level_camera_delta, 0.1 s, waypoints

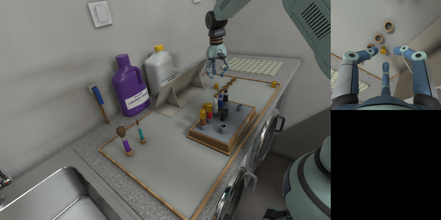R 205 365 829, 0 100 -2, -87 1 48, 41, tips 0 -29 147, 25 14 146, -25 14 147. Base. Camera 475, -8 55 83, 99 15 0

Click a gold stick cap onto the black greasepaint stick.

R508532523501509500501t500499500i501500500m500500500 B499500500
